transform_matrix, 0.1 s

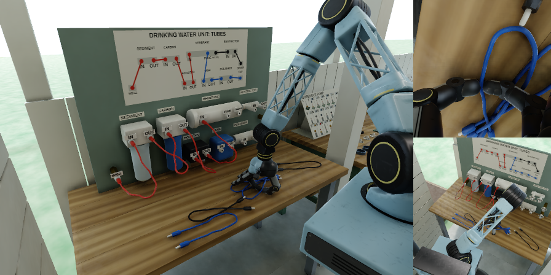R 518 -101 3, 4 -6 -100, 96 26 2, 1, tips 0 -14 157, 30 124 158, 0 10 160, -30 124 158. Base. Camera 8 627 636, 71 -58 -39, -64 -76 -3
matrix: -0.262 0.964 0.041 0.518 0.962 0.265 -0.060 -0.101 -0.069 0.024 -0.997 0.003; gripper: 0.001; thumb: 0.000 -0.014 0.157; index: 0.030 0.124 0.158; middle: 0.000 0.010 0.160; ring: -0.030 0.124 0.158
base: 0.000 0.000 0.000

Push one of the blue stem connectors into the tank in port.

matrix: -0.264 0.964 0.023 0.518 0.962 0.265 -0.072 -0.101 -0.075 0.003 -0.997 0.000; gripper: 0.000; thumb: 0.000 0.001 0.147; index: 0.030 0.114 0.166; middle: 0.000 -0.015 0.142; ring: -0.030 0.115 0.166
